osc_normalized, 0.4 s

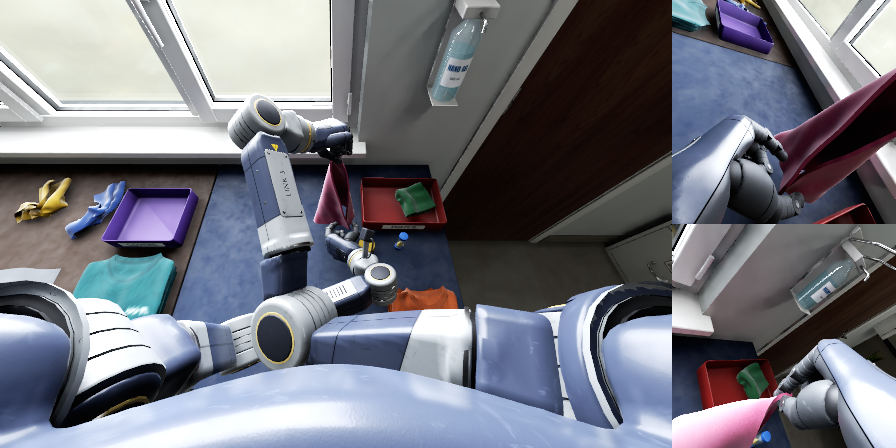R 517 -2 358, 7 -28 -96, 69 -68 25, 0, tips 10 46 122, 17 52 126, 6 45 63, -10 43 56, -22 42 51. L 442 -23 170, 87 -20 -44, -12 -97 20, 24, tips 15 -20 125, 15 -74 125, 6 -44 74, -9 -40 66, -21 -39 60. Base. Head 0 60. Camera 99 1 777, 50 0 -87, 0 -100 0

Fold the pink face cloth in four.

[0.000, 0.000, 0.000, 0.000, 0.000, 0.000, 0.99, 0.000, 0.000, 0.000, 0.000, 0.000, 0.000, 0.000, 0.000, 0.000, 0.000, 0.000, 0.000, 0.000, 0.000, 0.000, -0.004, 0.019, 0.013, 0.000, 0.000, 0.000, 0.69, -0.001, -0.046, 0.000, 0.001, 0.044, 0.000, 0.000, 0.000, 0.000, 0.000, 0.000, 0.000, 0.000, 0.000, 0.000, 0.000, 0.000, 0.000, 0.000, 0.000]
